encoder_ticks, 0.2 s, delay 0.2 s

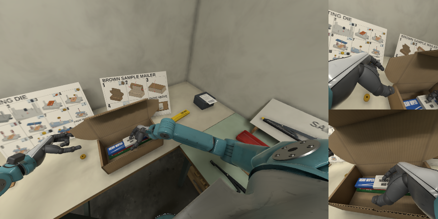R joints 26 32 -39 113 31 -55 79, 482 -57 77, 2 75 -66, 97 -17 -17, 38, tips 15 10 125, 15 83 125, 6 43 74. L joints 53 54 -62 99 71 -19 62, 565 152 145, 9 -85 -53, -99 -11 0, 38, tips 15 -10 124, 15 -83 126, 6 -43 74. Torso joints 307. Base. Head -31 42. Camera 139 -43 569, 64 -38 -67, -51 -86 0
2349,2407,1601,3336,2403,1426,2941,38,15,10,125,15,83,125,6,43,74,2646,2663,1342,3172,2861,1832,2749,38,15,-10,124,15,-83,126,6,-43,74,307,0,0,2048,1696,2525

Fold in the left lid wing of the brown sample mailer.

2351,2405,1597,3323,2412,1420,2939,42,15,9,124,12,91,125,7,43,73,2348,2550,1607,3412,2271,1570,3178,38,15,-10,124,15,-83,126,6,-43,74,307,0,0,2048,1697,2525
